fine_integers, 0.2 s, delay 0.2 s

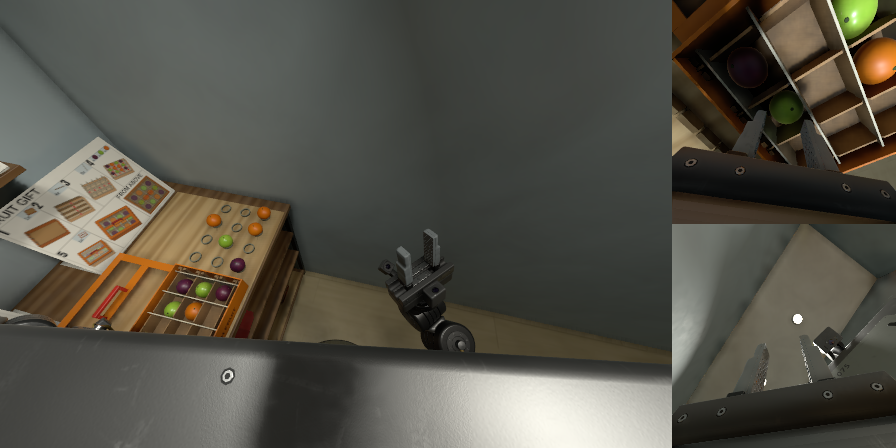R 286 -108 482, 18 30 94, -56 82 -15, 40. L 131 488 87, 0 0 -100, 58 -82 0, 45. Base. Camera 121 5 780, 56 3 -83, 5 -100 0
28585,-10836,48162,-2417,2632,5692,4028,13057,48797,8715,-29915,-9497,36,4510,0,0,0

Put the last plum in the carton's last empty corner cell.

28558,-10906,48163,-2414,2630,5692,4028,22220,45138,11922,-29924,-9484,39,4510,-20,1,2
